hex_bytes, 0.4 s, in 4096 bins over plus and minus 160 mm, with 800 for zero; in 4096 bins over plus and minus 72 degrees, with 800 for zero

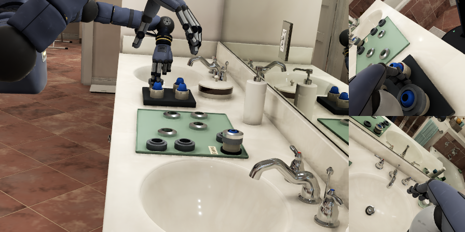R -6 162 1023, 0 100 0, 100 0 -1, 96, tips 15 -12 123, 21 106 124, 4 106 125, -13 107 122, -28 104 102. L -35 431 1862, 0 100 1, 2 -1 100, 55, tips 14 -12 124, 24 -81 125, 6 -81 125, -10 -43 56, -22 -41 51. Base. Camera 497, 2 29 96, 100 -8 0

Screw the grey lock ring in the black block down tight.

8008008008008008000008008008008008008008008008008008008008008008008018017FC7FE8002E76468008008008008008008008008008038098307F6803825800800800
